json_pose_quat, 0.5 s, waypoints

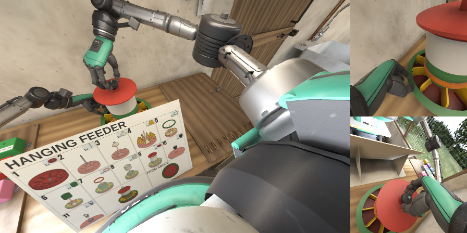R 511 -36 241, 0 1 -100, -57 82 1, 31, tips 15 23 125, 24 68 126, 6 69 125, -10 40 66, -22 39 60. L 586 60 59, -27 -32 -91, -78 62 2, 6, tips 15 -32 124, 15 -62 125, 6 -44 74, -10 -40 66, -21 -39 60. Base. Head -31 50. Camera 88 -40 518, 50 -33 -80, -52 -85 3
{"right": {"position": [0.511, -0.036, 0.241], "rotation": [0.000, 0.301, -0.954, -0.003], "gripper": 0.031, "thumb": [0.015, 0.023, 0.125], "index": [0.024, 0.068, 0.126], "middle": [0.006, 0.069, 0.125], "ring": [-0.010, 0.040, 0.066], "little": [-0.022, 0.039, 0.060]}, "left": {"position": [0.586, 0.060, 0.059], "rotation": [0.197, 0.426, -0.879, 0.085], "gripper": 0.006, "thumb": [0.015, -0.032, 0.124], "index": [0.015, -0.062, 0.125], "middle": [0.006, -0.044, 0.074], "ring": [-0.010, -0.040, 0.066], "little": [-0.021, -0.039, 0.060]}, "base": [0.000, 0.000, 0.000], "head": [-0.549, 0.878]}

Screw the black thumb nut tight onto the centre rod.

{"right": {"position": [0.512, -0.036, 0.241], "rotation": [0.001, 0.053, -0.999, -0.002], "gripper": 0.013, "thumb": [0.017, 0.040, 0.121], "index": [0.023, 0.060, 0.124], "middle": [0.006, 0.063, 0.123], "ring": [-0.010, 0.040, 0.063], "little": [-0.021, 0.039, 0.057]}, "left": {"position": [0.586, 0.060, 0.058], "thumb": [0.015, -0.033, 0.124], "index": [0.015, -0.062, 0.126], "middle": [0.006, -0.044, 0.075], "ring": [-0.010, -0.041, 0.066]}}
